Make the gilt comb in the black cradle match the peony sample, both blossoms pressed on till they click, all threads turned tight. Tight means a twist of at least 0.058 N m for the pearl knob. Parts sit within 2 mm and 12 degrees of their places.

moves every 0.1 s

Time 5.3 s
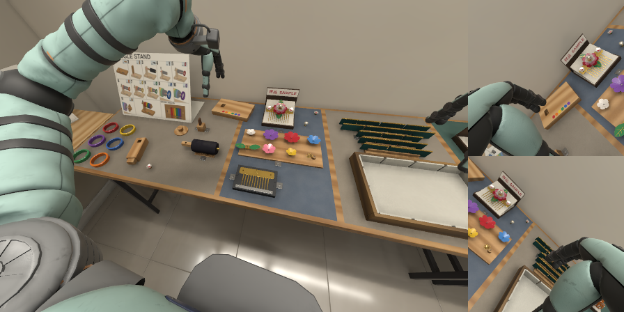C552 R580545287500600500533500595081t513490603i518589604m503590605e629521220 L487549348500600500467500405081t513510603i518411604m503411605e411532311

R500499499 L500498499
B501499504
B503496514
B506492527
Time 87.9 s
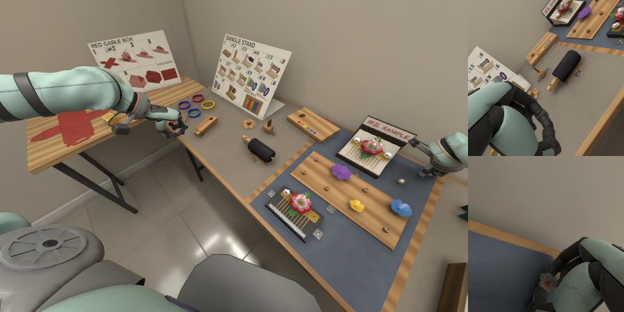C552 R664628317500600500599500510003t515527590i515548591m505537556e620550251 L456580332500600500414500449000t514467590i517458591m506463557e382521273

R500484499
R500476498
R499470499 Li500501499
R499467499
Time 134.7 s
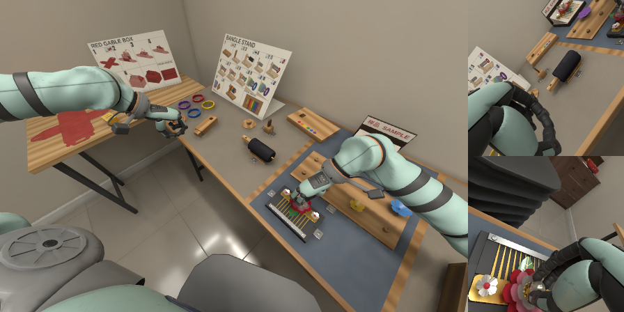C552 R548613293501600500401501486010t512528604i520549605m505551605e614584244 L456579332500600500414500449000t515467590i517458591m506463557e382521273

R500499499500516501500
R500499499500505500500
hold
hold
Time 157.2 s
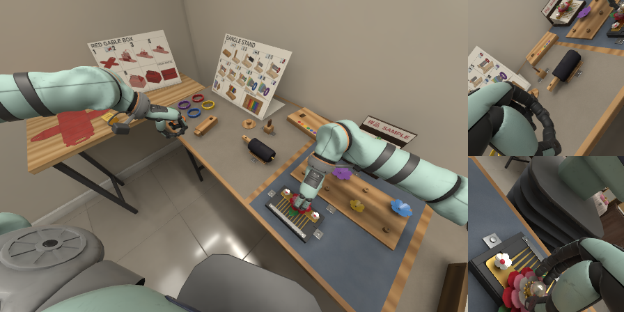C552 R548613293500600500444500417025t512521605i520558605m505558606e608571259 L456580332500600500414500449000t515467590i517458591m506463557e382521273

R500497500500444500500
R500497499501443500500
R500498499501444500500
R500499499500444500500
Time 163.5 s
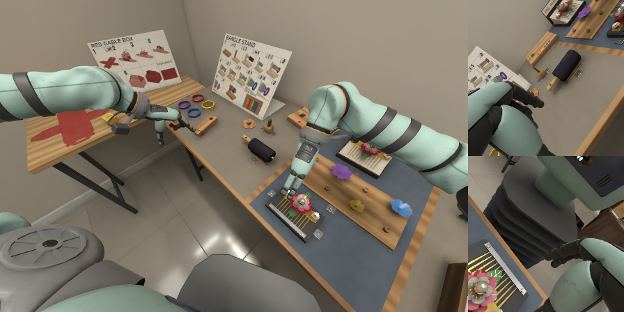C552 R538592299500600499441499419081t513489603i520589604m505589605e601560268 L456579332500600500414500449061t513510603i513411604m506463562e382520273

R490487506501469500500
R490487506500469500500
R490486505500469500500
R490486505501469500500
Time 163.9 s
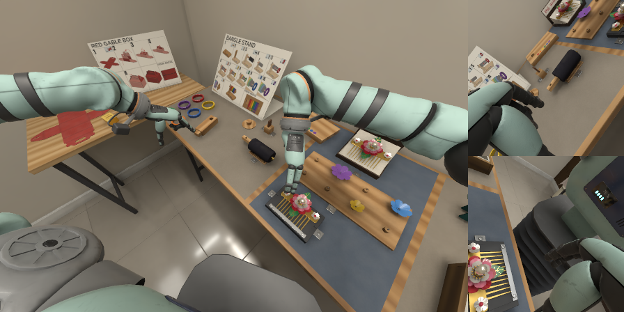C552 R533587302500600499485499401081t513489603i520589604m505589605e589545277 L456580332500600500414500449061t513511603i513411604m506463562e382521273

R489486505501469500500
R489486505500469500500
R490487506500468500500
R490487506501469500500
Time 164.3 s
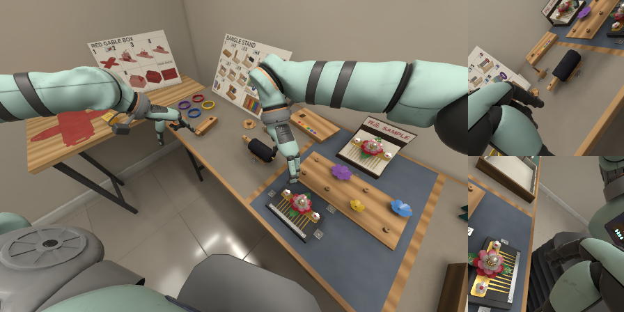C552 R529582305501600499532499405081t513489603i520589604m505589605e574529280 L456580332500600500414500449061t513511603i513411604m506463562e382521273

R490487505501471500500
R491488504500473501500
R494491502500480501500
R497494501500488500500
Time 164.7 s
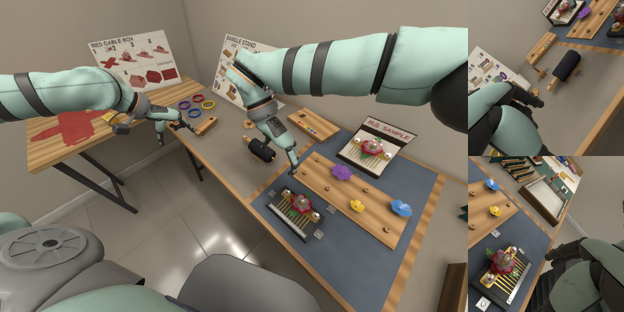C552 R525578307500600500562500422081t513489603i520589604m505589605e563519279 L456580332500600500414500449061t513511603i513411604m506463562e383521273

R499496500500494500500
R500498499
hold
hold
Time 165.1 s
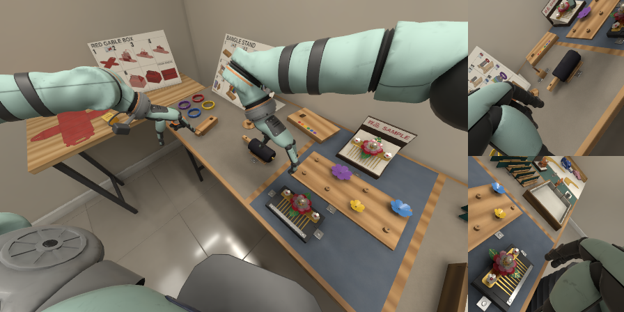C552 R525578307500600499565499424081t513489603i520589604m505589605e561518278 L456580332500600500414500449061t513511603i513411604m506463562e382521273

hold
hold
hold
hold
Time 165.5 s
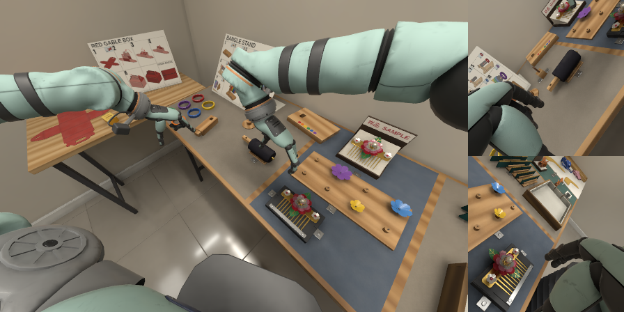C552 R525578307500600499565500424081t513489603i520589604m505589605e561518278 L456580332500600500414500449061t513511603i513411604m506463562e382521273

hold
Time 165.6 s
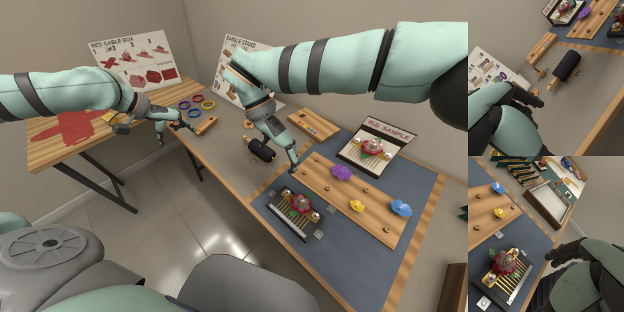C552 R525578307500600499565500424081t513489603i520589604m505589605e561518278 L456580332500600500414500449061t513511603i513411604m506463562e382521273

hold
hold
hold
hold
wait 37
done
